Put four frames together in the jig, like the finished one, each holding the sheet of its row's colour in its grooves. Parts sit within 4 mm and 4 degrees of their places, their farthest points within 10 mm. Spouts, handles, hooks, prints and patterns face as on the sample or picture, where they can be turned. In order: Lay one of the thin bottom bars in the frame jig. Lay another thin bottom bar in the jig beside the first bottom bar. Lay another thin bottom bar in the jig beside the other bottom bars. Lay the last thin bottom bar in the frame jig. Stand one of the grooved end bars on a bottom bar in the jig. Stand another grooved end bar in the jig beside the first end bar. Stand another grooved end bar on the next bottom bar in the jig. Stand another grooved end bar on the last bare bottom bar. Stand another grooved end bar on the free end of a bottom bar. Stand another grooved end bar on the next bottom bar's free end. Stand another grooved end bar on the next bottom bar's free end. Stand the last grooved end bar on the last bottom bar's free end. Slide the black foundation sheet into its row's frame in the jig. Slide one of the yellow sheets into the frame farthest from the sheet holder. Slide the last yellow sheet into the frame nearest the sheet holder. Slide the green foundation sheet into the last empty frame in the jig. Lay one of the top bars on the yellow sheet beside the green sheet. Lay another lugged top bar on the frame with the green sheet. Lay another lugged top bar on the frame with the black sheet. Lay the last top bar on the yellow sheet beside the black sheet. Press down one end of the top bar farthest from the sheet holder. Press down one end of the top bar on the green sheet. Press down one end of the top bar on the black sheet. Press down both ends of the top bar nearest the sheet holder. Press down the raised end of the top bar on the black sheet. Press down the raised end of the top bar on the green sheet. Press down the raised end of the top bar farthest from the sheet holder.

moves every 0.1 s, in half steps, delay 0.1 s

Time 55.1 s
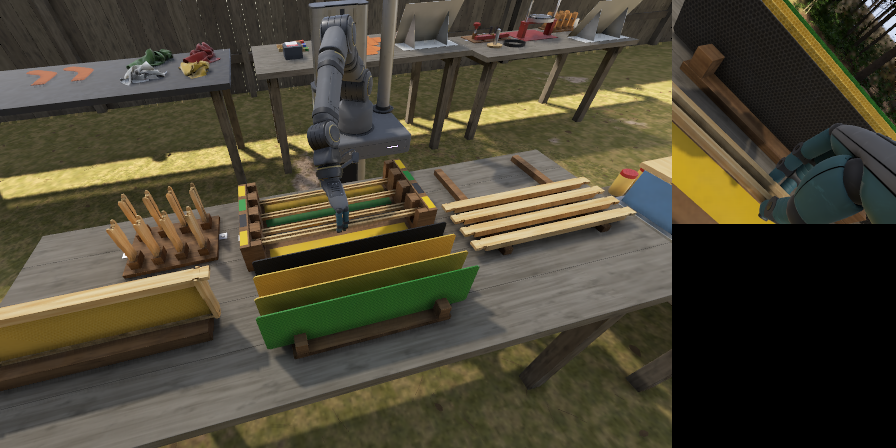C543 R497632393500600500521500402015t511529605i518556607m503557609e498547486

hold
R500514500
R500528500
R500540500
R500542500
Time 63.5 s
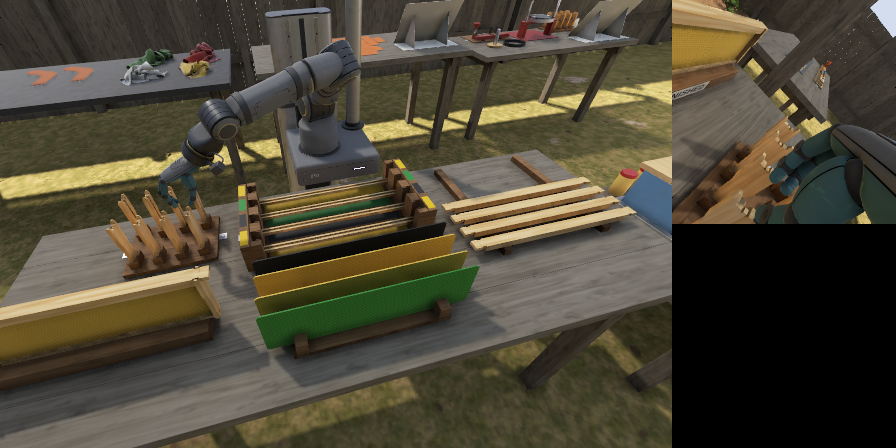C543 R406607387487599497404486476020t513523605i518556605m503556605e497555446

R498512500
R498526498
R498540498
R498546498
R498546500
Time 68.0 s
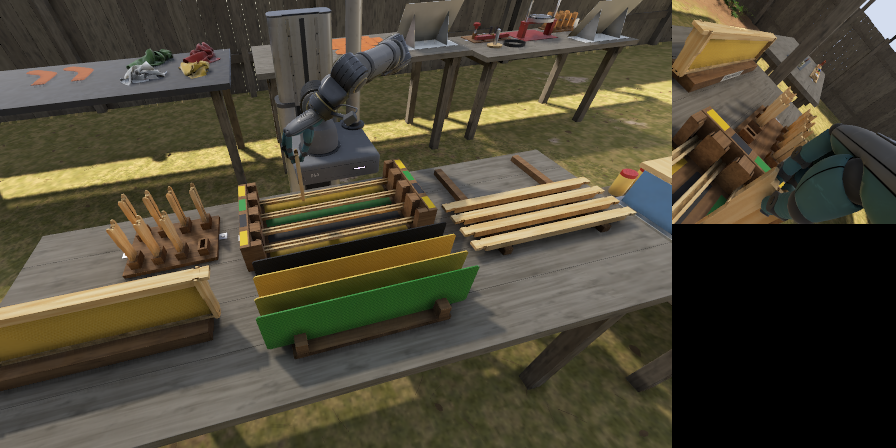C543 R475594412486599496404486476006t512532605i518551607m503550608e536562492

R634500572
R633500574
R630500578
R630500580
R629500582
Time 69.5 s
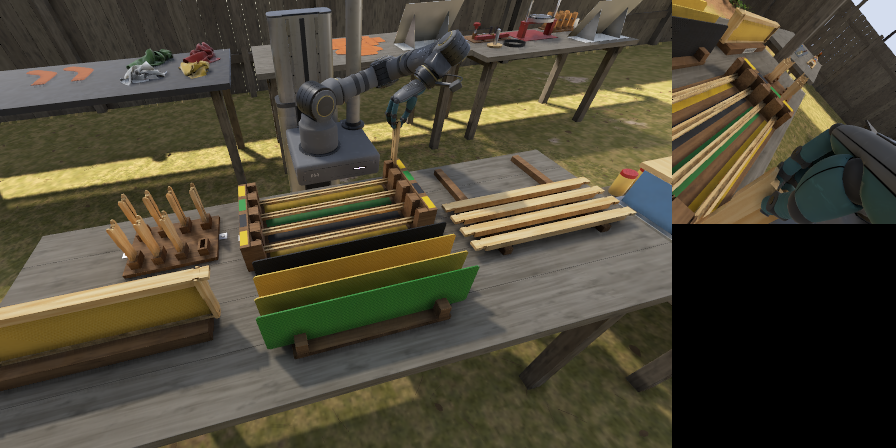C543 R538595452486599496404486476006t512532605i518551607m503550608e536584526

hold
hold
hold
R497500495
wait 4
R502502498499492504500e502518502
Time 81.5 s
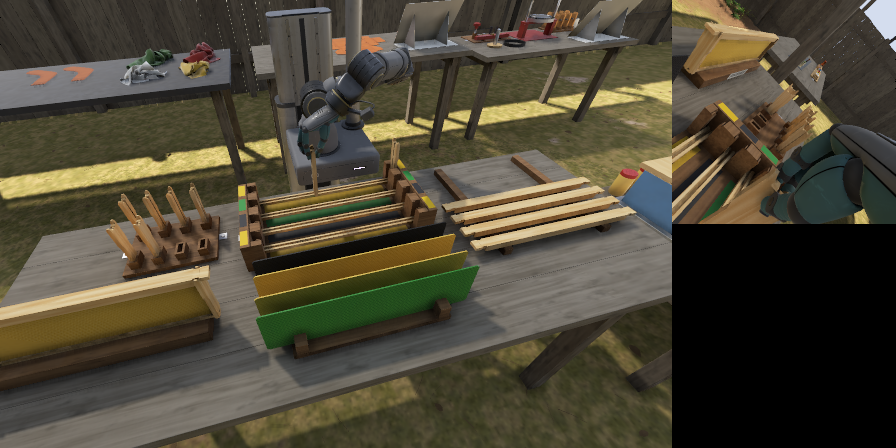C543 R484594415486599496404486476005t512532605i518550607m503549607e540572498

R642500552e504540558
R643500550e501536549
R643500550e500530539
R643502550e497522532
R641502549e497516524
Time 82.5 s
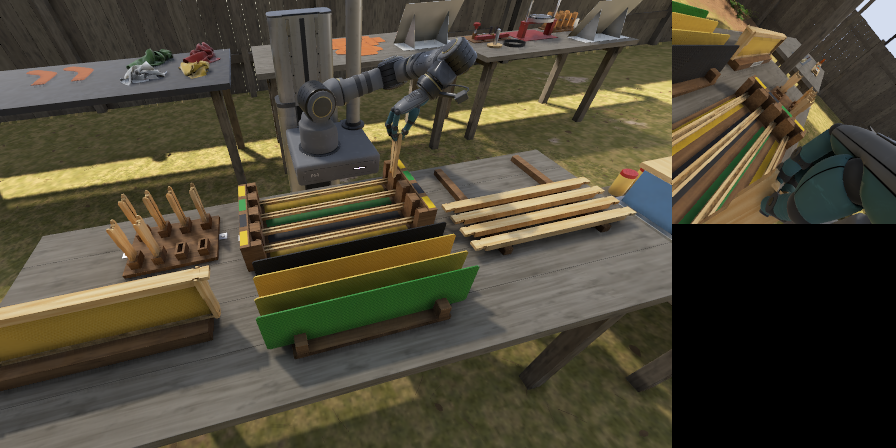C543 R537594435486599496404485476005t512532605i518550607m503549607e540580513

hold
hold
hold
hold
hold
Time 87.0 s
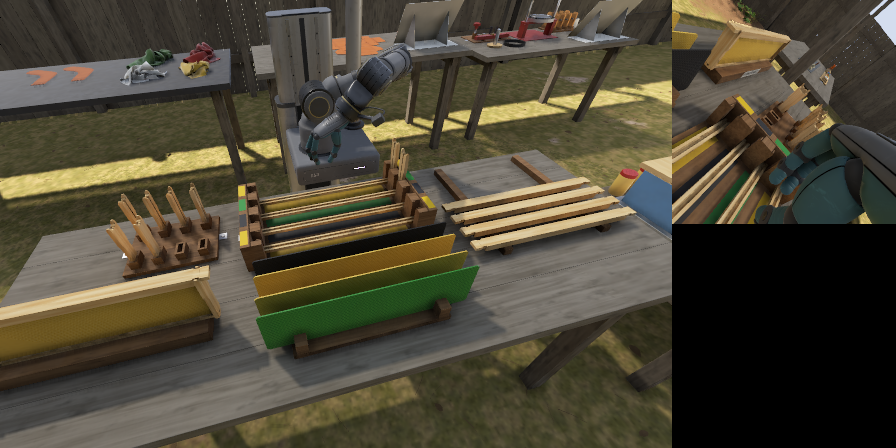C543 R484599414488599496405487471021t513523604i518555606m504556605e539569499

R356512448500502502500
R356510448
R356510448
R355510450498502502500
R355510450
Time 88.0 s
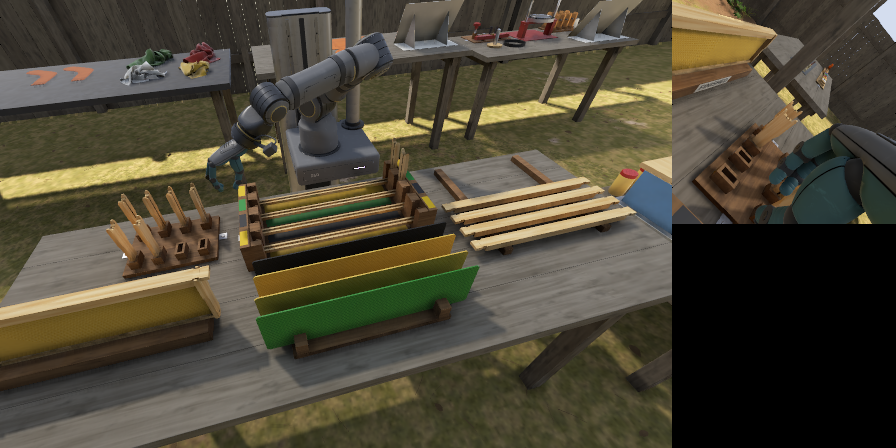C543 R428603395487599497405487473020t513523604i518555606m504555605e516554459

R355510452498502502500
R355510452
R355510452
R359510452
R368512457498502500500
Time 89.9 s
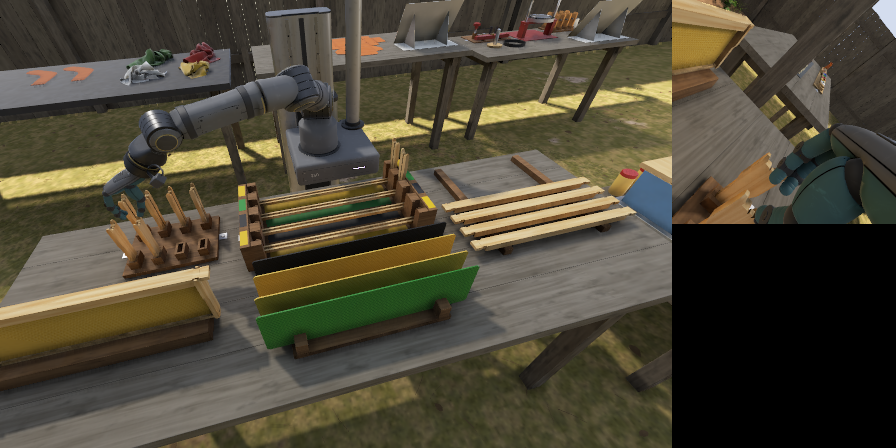C543 R379608379487599496404486476020t513523604i518555606m504555605e472564437

R500522500
R500534500
R500540500
R500540500
R502536500e506518491
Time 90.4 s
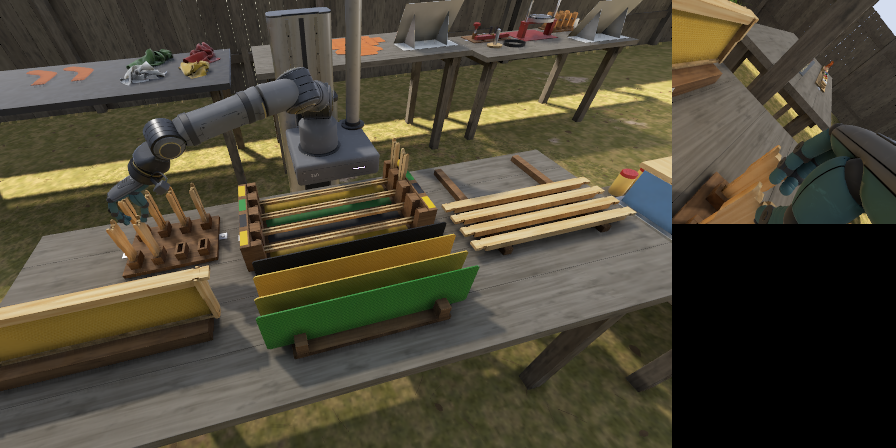C543 R379613379487599496404486476020t513523604i518555606m504555605e473565437

R500524500
hold
hold
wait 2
Rt500504501i501497500m499496501
hold
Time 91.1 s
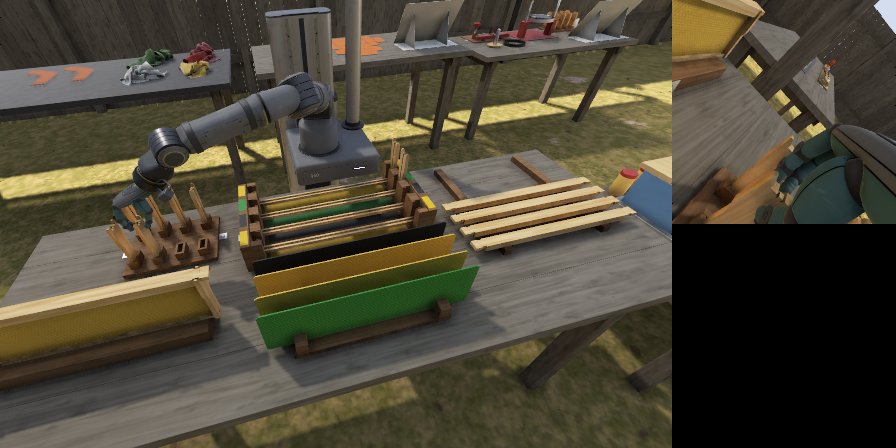C543 R379617379487599496404486476020t513523604i518555606m504555605e473567436

Rt500505500i500497500
Rt501507500i500497500m500496500
Rt501507499i500497500m501495499
Ri500497500
Rt500504499i500497500m500495499
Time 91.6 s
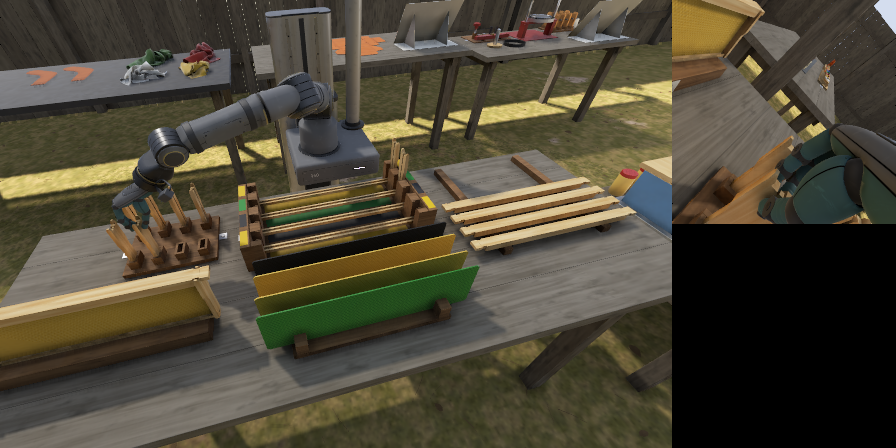C543 R379617379487599496404486476008t513530605i518551606m503550606e473567436

Rt500507499i499497500m500495499
Rt500510498i499497500
Rt500511497i499497500
Rt499510497i500496499
Rt498508498i500495499
Rt498507498
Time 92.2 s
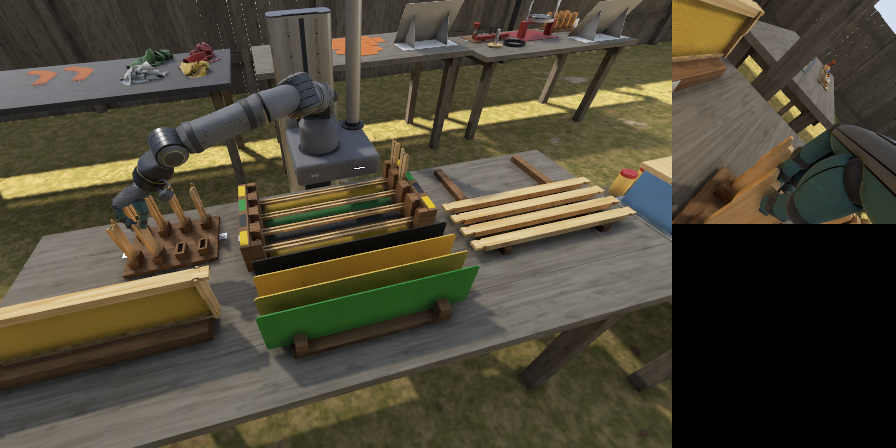C543 R379617379487599496404486476005t513532605i518550607m503549607e473567436

hold
R500492500
R500476500
R504450501
R512422503
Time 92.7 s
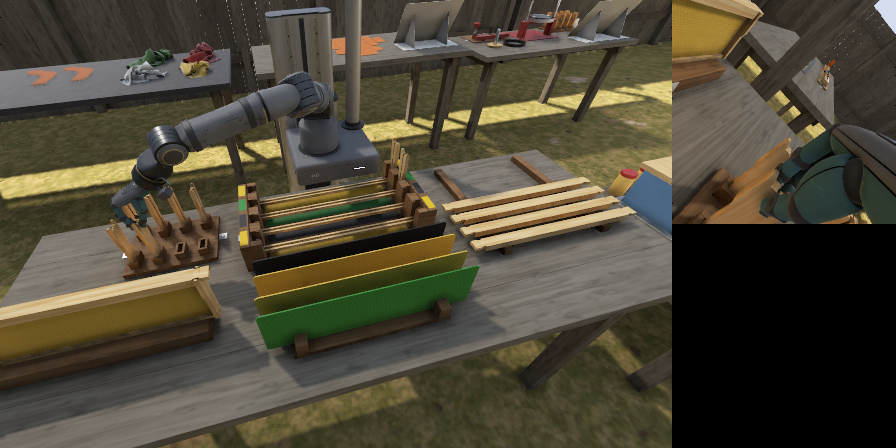C543 R379615379487599496404486476006t512531605i518549607m503549607e473567436

R537410508
R572410518
R605426525
R628444532
R640462535e624462552
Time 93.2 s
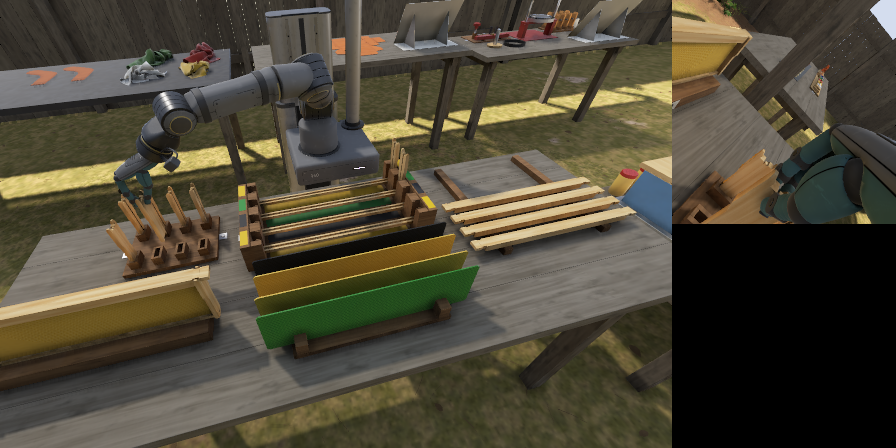C543 R390599382486599496404486476006t512531605i518549607m503549607e481559440

R645474538e626474559
R647484539
R647490539
R647494539
R648496537
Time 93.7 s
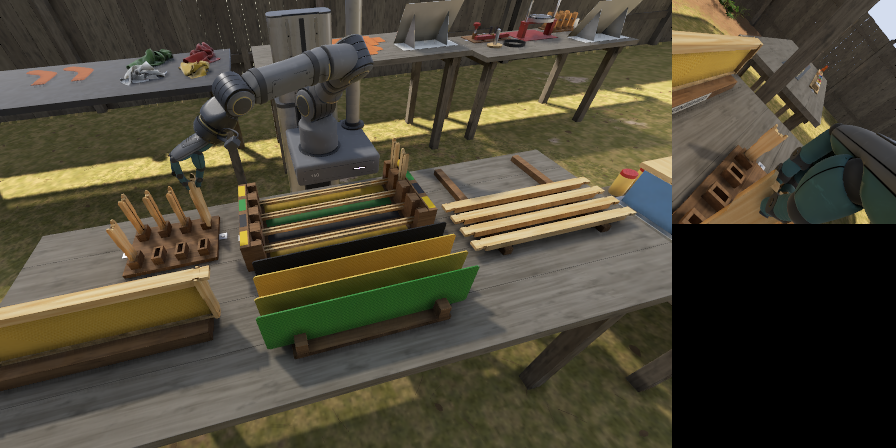C543 R419595389486599496404486476006t512531605i518549607m503549607e505553452

R648498537
R648500537502500500500
R648500537e586536583
R648500537
R648500537
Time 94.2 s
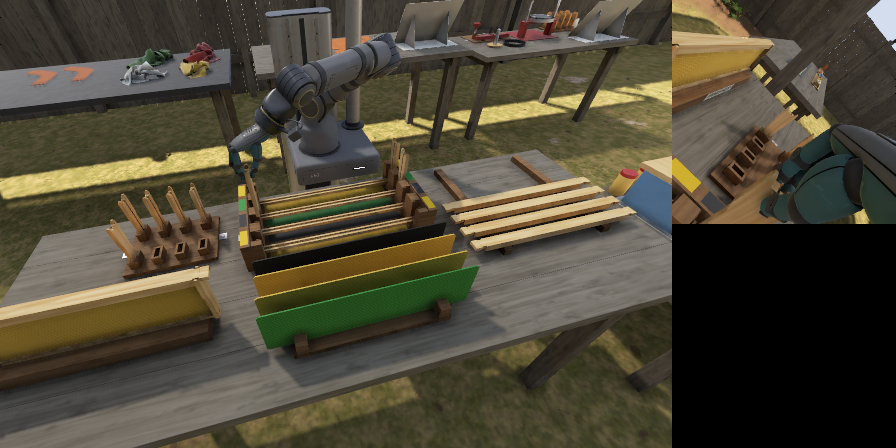C543 R448594396486599496404486476006t512531605i518549607m503549607e524556468

R648500537
R648500537
R650498537
R650498537
R650500537
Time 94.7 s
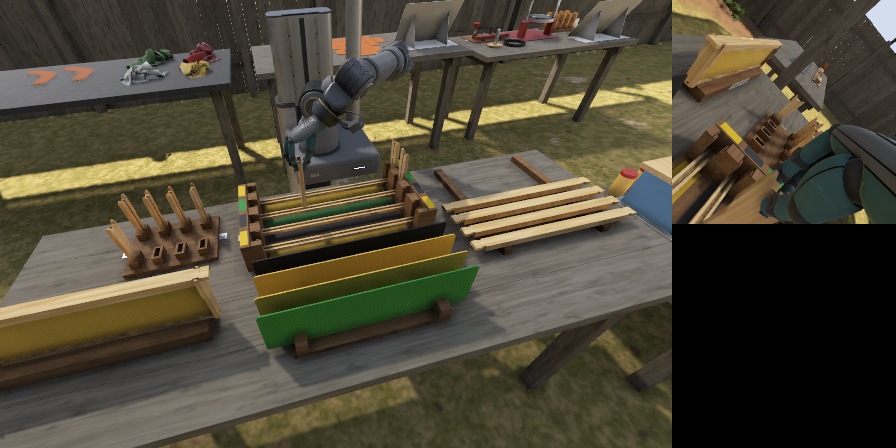C543 R477594403486599496404485476006t512531605i518549607m503549607e536564484

R648500537
R648500537e515536551
R648500537e513534542
R648500537
R648502537
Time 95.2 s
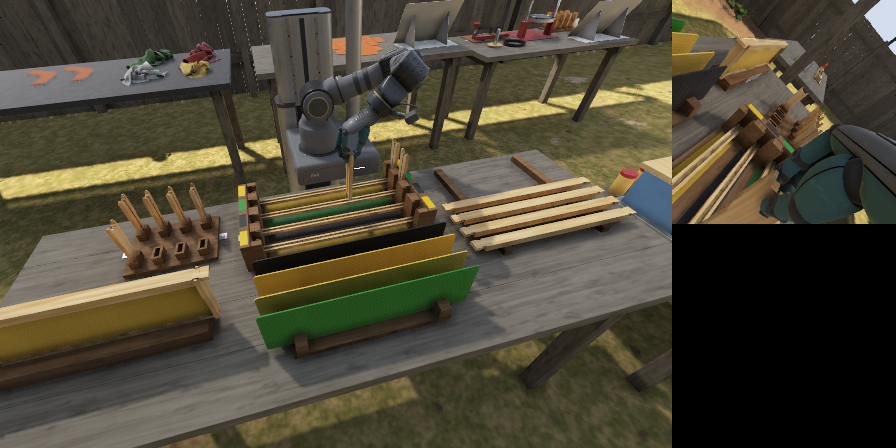C543 R506594411486599496404485476006t512531605i518549607m503549607e540571496

R648502537
R646502536
R642502533
R625502530
R601504524e504512482
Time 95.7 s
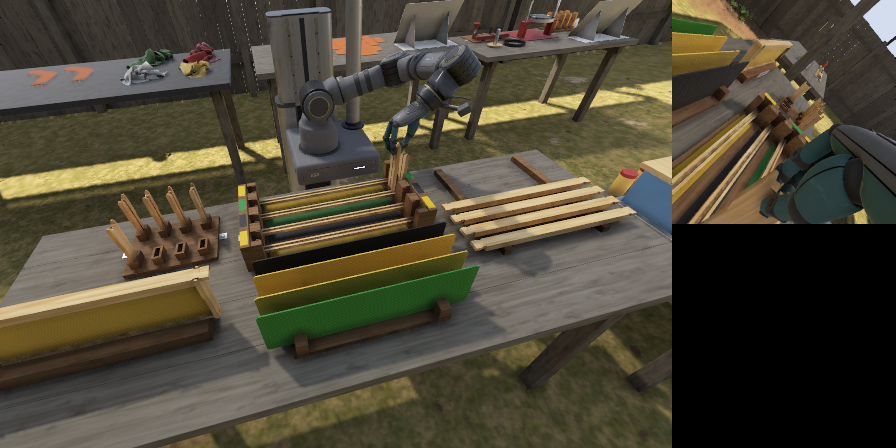C543 R535594418486599496404485476006t512531605i518549607m503549607e541574500

R568504517
R537504508
hold
hold
hold
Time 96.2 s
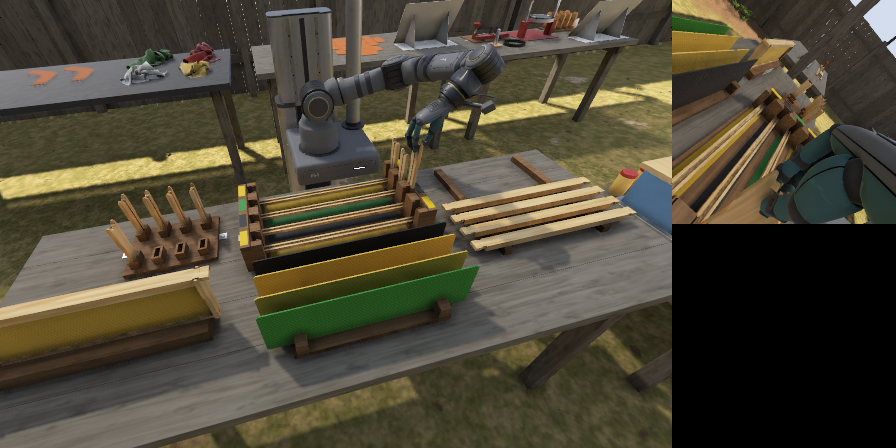C543 R546595421486599497404485476006t512531605i518549607m503549607e542576497

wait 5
R498502500498498500500
R498508500496496499500
R498516500
R500526500
R498536498
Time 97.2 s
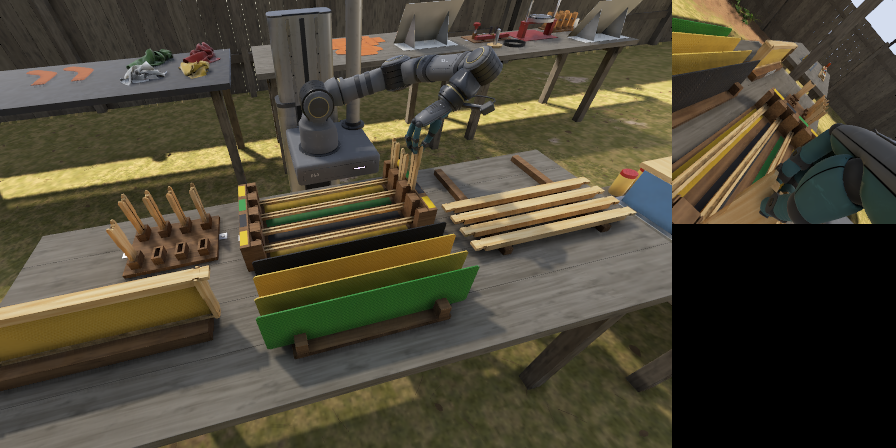C543 R546596421486599495404486474006t512531605i518549607m503549607e542577499

R498544498
R498552500
R498556500
R498556500
R498550500
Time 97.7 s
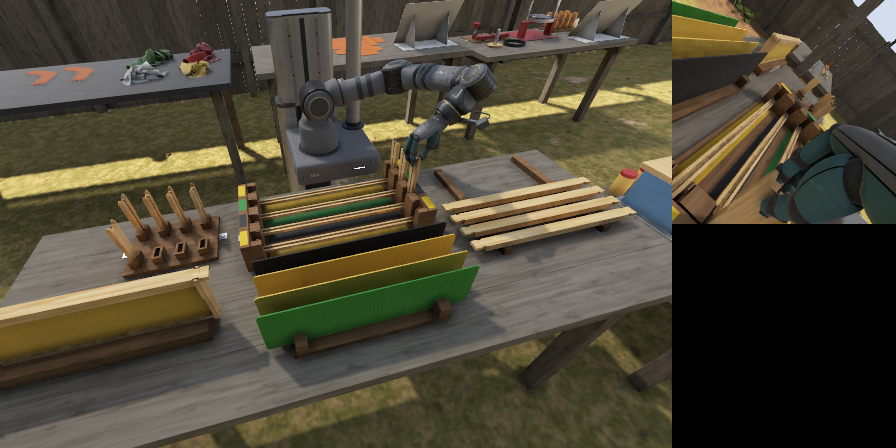C543 R546606421486599495404486474006t512531605i518549607m503549607e543580501

R498534500
hold
hold
hold
Rt499502499i500497499m500496499
Rt500501500i500499500m500499500
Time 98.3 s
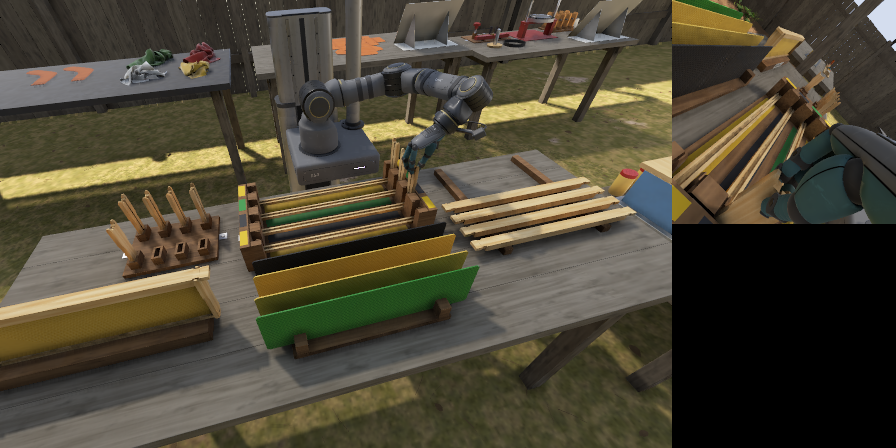C543 R546611421486599494404485474006t511531605i518549607m503549607e543583502

Rt501500500i500501500m500501500
R498498498t501500500i500502500m500502500
R498480498t500499500i500502500m500502500
R497456497t500498500i500503500m500503500
R481430494t500495499i500505499m500505499e496476489
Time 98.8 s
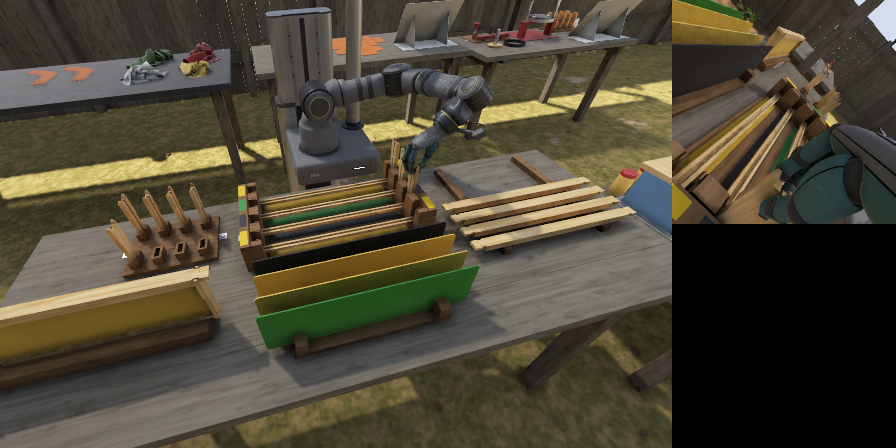C543 R546611421486599495404486474009t511529606i518551607m503551607e543583502

R459418489t501493499i500506499m500507499
R423430479i500504499m500504499
R390454472t501497499
R366476466m500499499
R354490464i500499500
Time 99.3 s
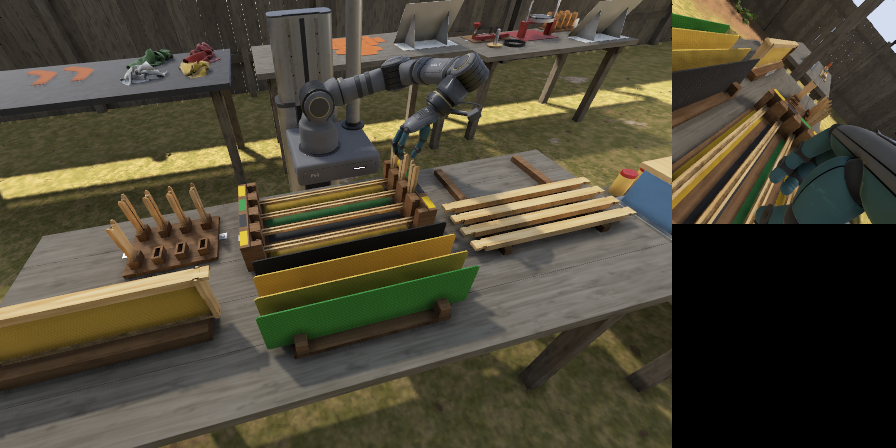C543 R537598418487599495404486474021t512523605i518556606m503557606e542577501

R352498463e496486489
R350504463e498488479
R350506463500502500500e497486469
R350508463
R350510463
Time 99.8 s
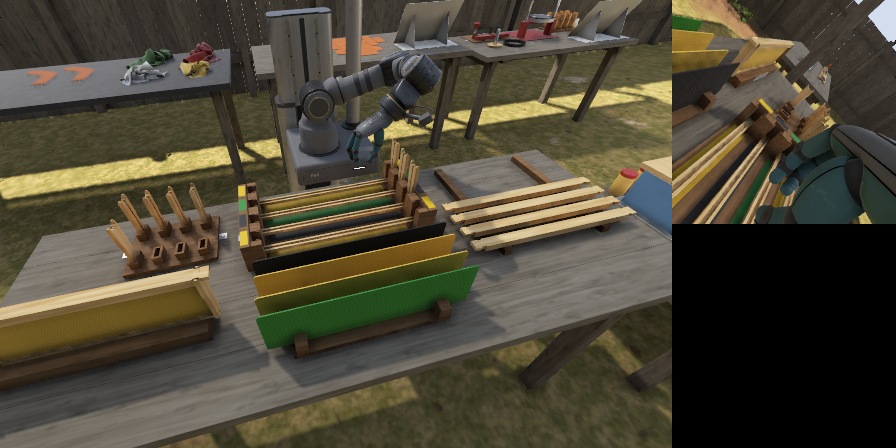C543 R509597411487599495404486474020t512523604i518556606m503556605e541573499

R350510463
R350510463
R350510463
R351510461500500502500
R351510461
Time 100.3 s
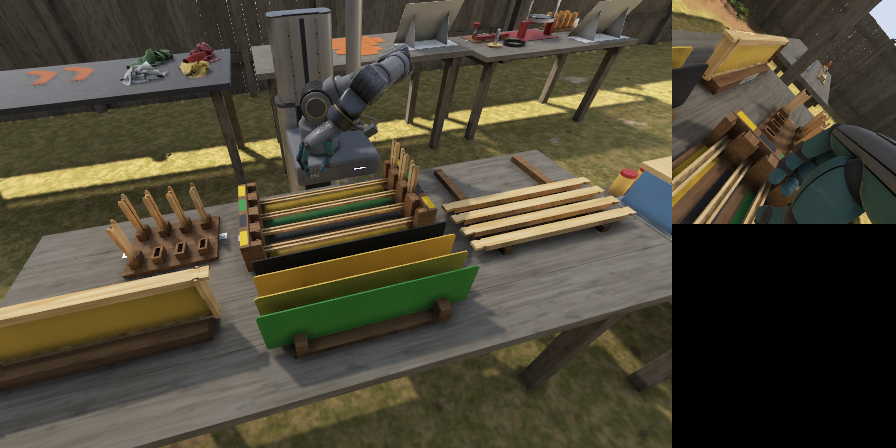C543 R480599404488599496404487475020t512523604i518556606m503556605e538567488

R351510461
R350510463e447468406
R350510463
R350508463500500502500
R351510461
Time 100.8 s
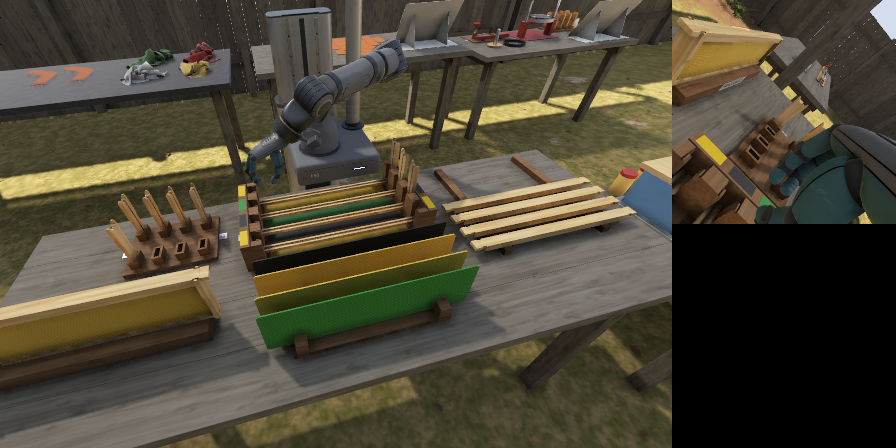C543 R451601397487599496404486475020t512523604i518556606m503556605e529560470

R351508461
R351508461
R351508461
R351510461
R351510461
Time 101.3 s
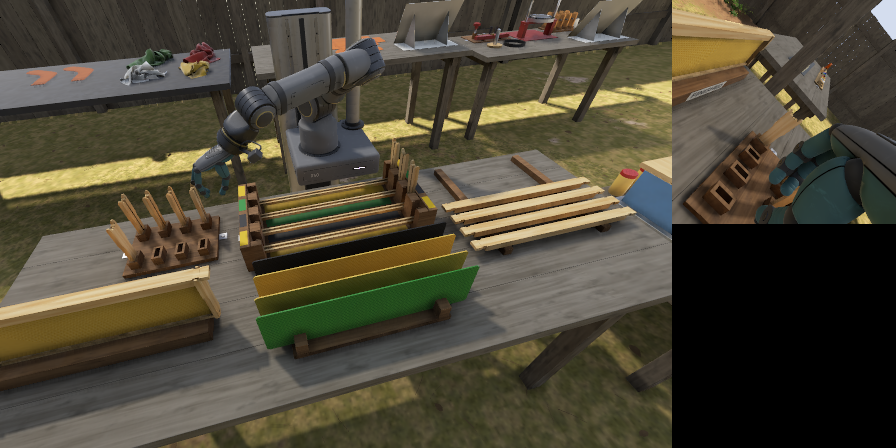C543 R422603390487599497404486475020t512523604i518556606m503556605e510555453

R351510461498500500500e377522434
R353508461
R353510461
R353510461500500500500
R355512462
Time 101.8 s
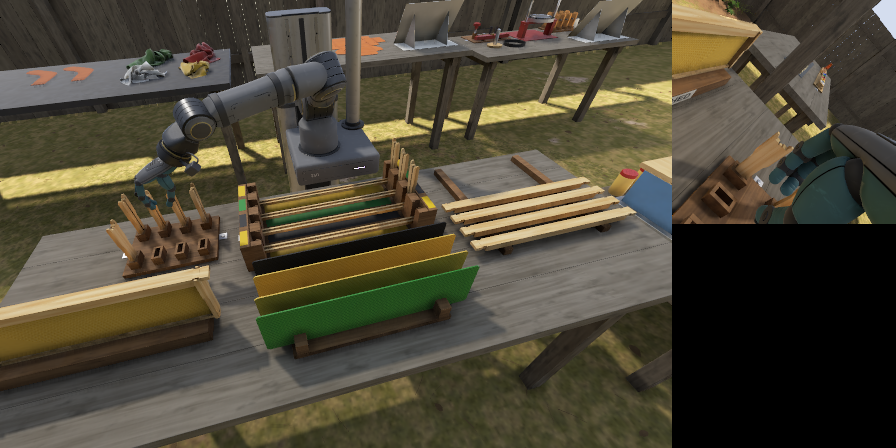C543 R393605382487599497404486475020t512523604i518556606m503556605e486559440

R364512466
R389516473
R420516480
R456514488
R479508493
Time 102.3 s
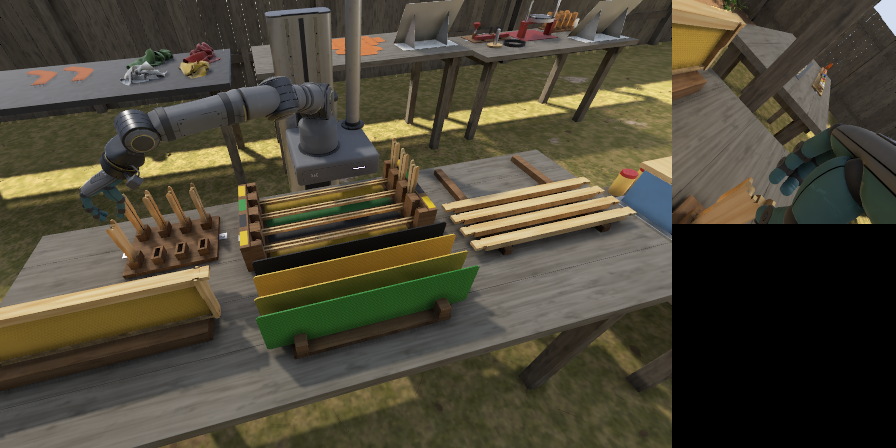C543 R368607376487599498404487476020t512523604i518556606m503556605e458570437

hold
hold
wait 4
R502498500
hold
hold
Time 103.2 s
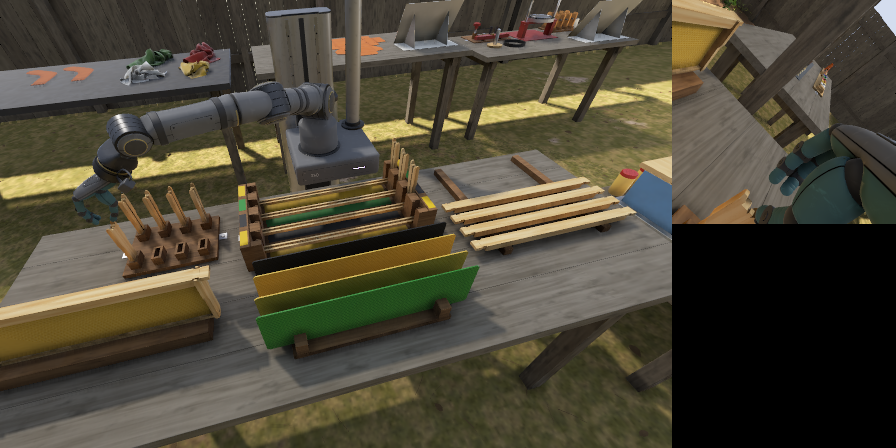C543 R365608376487599497404486475020t512523604i518555606m503556605e455572438

R502500500
hold
hold
hold
R500510500
R500522500
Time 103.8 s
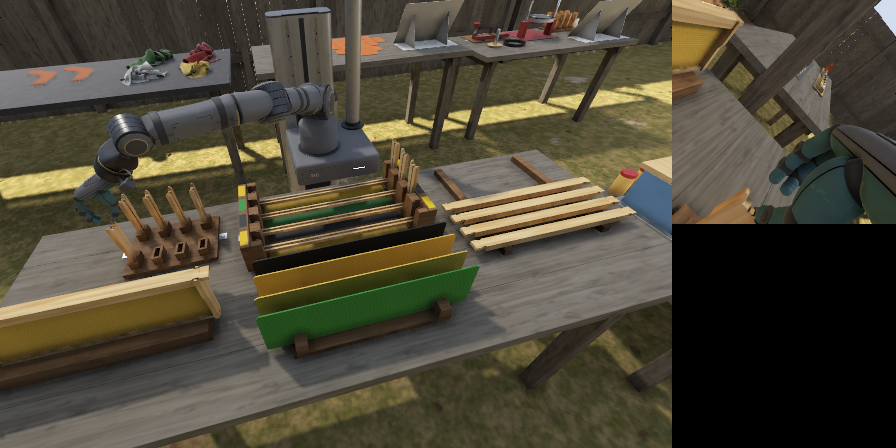C543 R366608376487599497404486475020t512523604i518555606m503556605e455572438

R500534500
R500540500
R500538498
R502534500
R502522500
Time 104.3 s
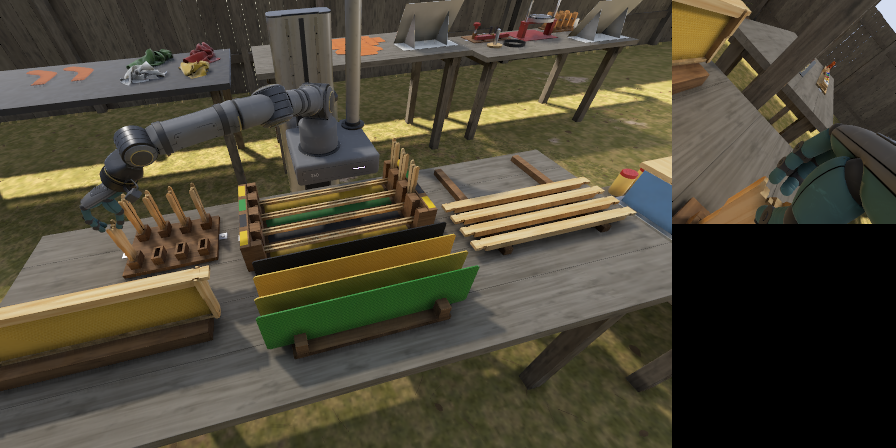C543 R365615376487599497404486475020t512523604i518555606m503556605e456574437

hold
R500504500
hold
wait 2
Rt500503501i500497500m500496500
hold
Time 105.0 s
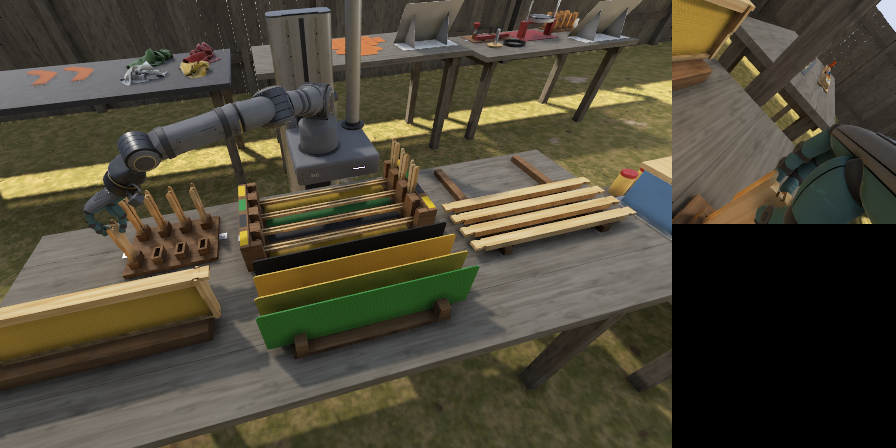C543 R366617376487599497404486475020t512523604i518555606m503556605e457575437

Rt500504501i500497500
Rt500506500i500497500m500496500
Rt501507499i500497500
Ri500497500m500496500
Ri500497500m500496500
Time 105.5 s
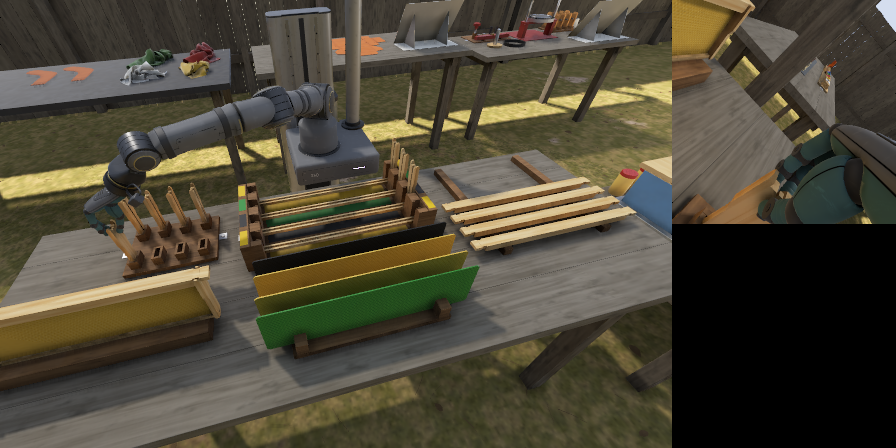C543 R366617376487599497404486475009t513529605i518551606m503550605e457575437

Rt501507499i500497500
Rt500507499i500497500m501496500
Ri500497500m501496500
Rt499510498i500496500m501495499
Rt499511497i500495499m500493497
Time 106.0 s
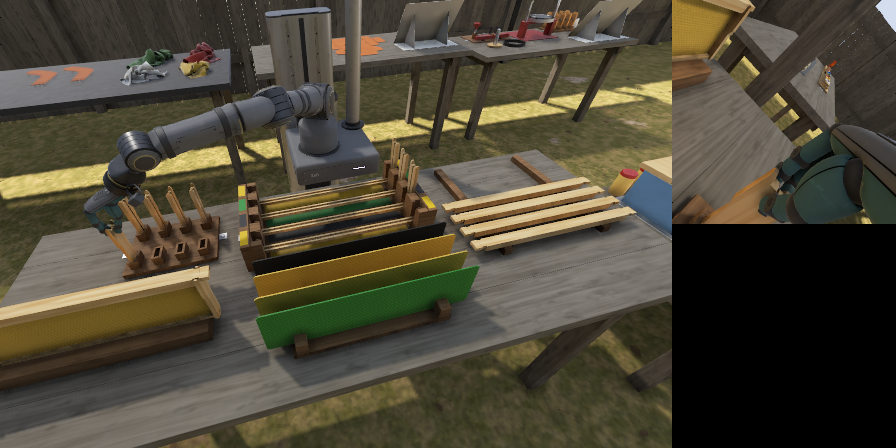C543 R366617376487599497404486475006t513531605i518550607m504549607e457574437

Rt499510497
hold
R500492500
R500476500
R504450501
R514422503
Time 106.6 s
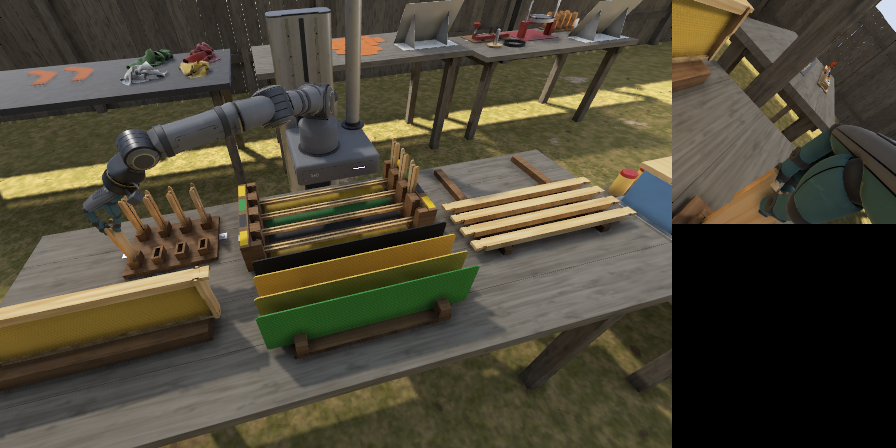C543 R366615376487599497404486475005t512531605i519549607m503548607e457574437

R539408507
R576408511e579442503
R611424516
R635444522
R646462526
